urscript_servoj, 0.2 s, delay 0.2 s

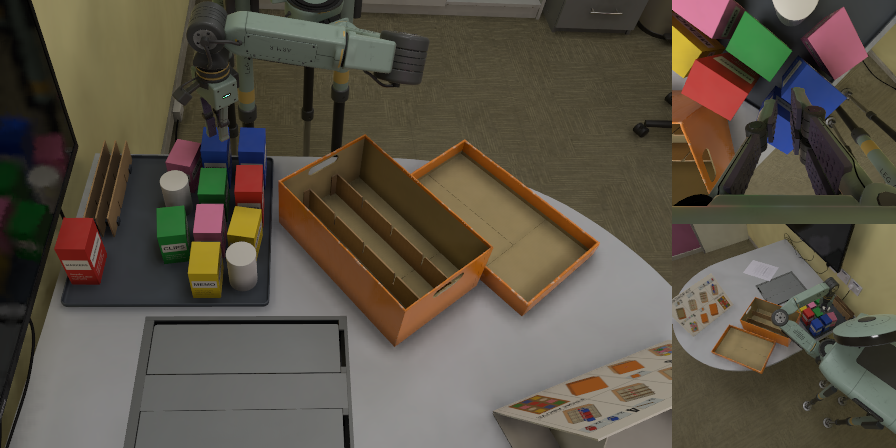R joints -15 113 66 120 58 97 -40, 442 -287 193, 0 0 -100, -95 -30 0, 14. Torso joints 554. Base. Camera 1389 -469 1098, -55 28 -79, 37 93 6
servoj([-0.2590, 1.9744, 1.1598, 2.0974, 1.0120, 1.6933, -0.6924])
rq_move(225)
set_torso([0.554])
set_base([0.000, 0.000, 0.0000])

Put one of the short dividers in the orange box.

servoj([-0.0137, 1.9555, 1.2489, 1.9799, 1.0823, 1.6875, -1.1118])
set_base([0.000, 0.000, 0.0002])
